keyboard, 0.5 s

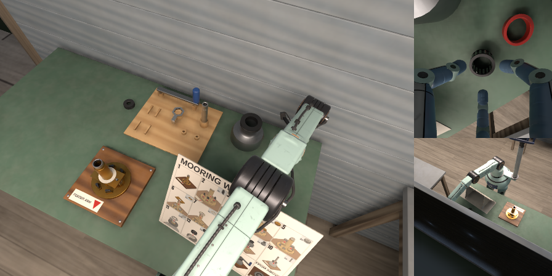R 333 801 428, 0 100 0, 99 0 -15, 56, tips 0 -36 147, 31 18 147, -32 18 147. Base. Camera 867, 3 86 51, 100 -4 0

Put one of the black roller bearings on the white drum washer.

> a1 f18 z4 thumb 0 -2 0 index 2 0 0 middle -1 1 0
